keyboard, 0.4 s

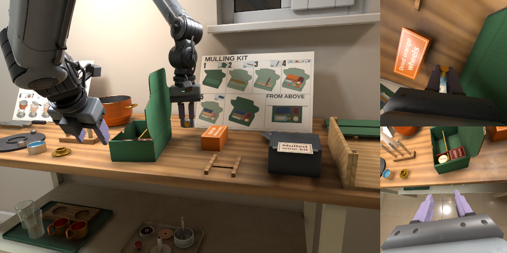R -240 204 619, 0 78 63, 98 12 -15, 50. L -24 261 877, 0 100 0, -100 0 7, 19. Base. Camera 336, -2 30 95, 100 6 0

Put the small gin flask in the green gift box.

L> d5 r25 s1 x5
